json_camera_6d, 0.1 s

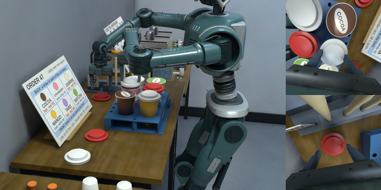R -211 -39 1967, -1 92 38, 98 8 -17, 83. L -55 -73 1748, -1 92 39, -98 -8 17, 67. Base. Camera 769, 1 -93 -38
{"right": {"position": [-0.211, -0.039, 1.967], "rotation": [0.188, -0.376, 0.907, 0.982, 0.084, -0.169], "gripper": 0.083}, "left": {"position": [-0.055, -0.073, 1.748], "rotation": [-0.189, 0.377, -0.907, -0.982, -0.084, 0.170], "gripper": 0.067}, "base": [0.000, 0.000, 0.000]}

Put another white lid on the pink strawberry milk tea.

{"right": {"position": [-0.211, -0.039, 1.967], "rotation": [0.188, -0.376, 0.908, 0.982, 0.084, -0.169], "gripper": 0.083}, "left": {"position": [-0.055, -0.064, 1.755], "rotation": [-0.189, 0.377, -0.907, -0.982, -0.084, 0.170], "gripper": 0.066}, "base": [0.000, 0.000, 0.000]}
